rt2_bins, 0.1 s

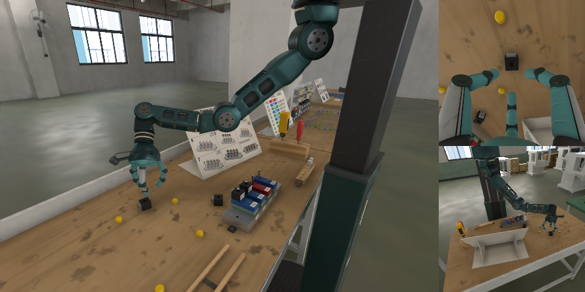R 384 426 80, 1 1 -100, 74 -67 0, 53, tips 0 -35 152, 30 18 152, -30 17 153. Base. Camera -230 731 493, 63 -68 -38, -73 -68 1

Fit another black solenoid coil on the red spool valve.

0 129 132 123 127 128 116 163 128 128 128 128 128 128 128 128 128 128 128 128
